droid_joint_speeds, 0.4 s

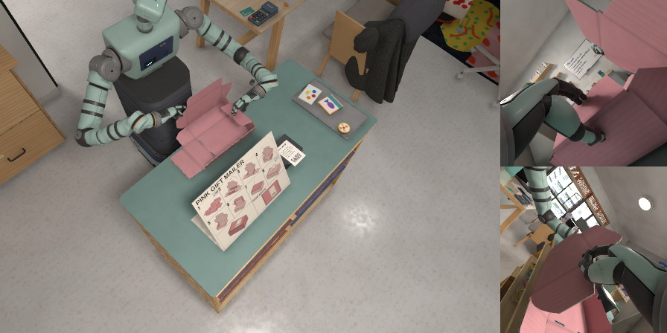R joints 38 57 -7 125 120 -68 -12, 450 -127 951, 18 49 -85, 15 84 52, 0, tips 28 66 79, 25 91 102, 5 34 54. L joints 54 36 -12 80 139 -89 -37, 574 105 909, 3 -66 -75, -2 75 -66, 59, tips 13 -4 105, 18 -75 105, 4 -76 106. Torso joints 152. Base. Camera 1256 -579 2239, -30 35 -89, 70 72 5

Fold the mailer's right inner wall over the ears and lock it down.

[0.07, -0.23, -0.53, 0.52, -1.49, 0.01, 1.26, 1.00, 0.000, 0.000, 0.000, -0.002, 0.003, -0.001, -0.002, -0.003, 0.002, 0.02, -0.01, 0.00, -0.04, 0.01, -0.02, -0.01, 0.37, 0.000, 0.000, 0.000, 0.000, 0.000, 0.000, -0.001, -0.003, -0.003, -0.002, 0.000, 0.000, 0.000]
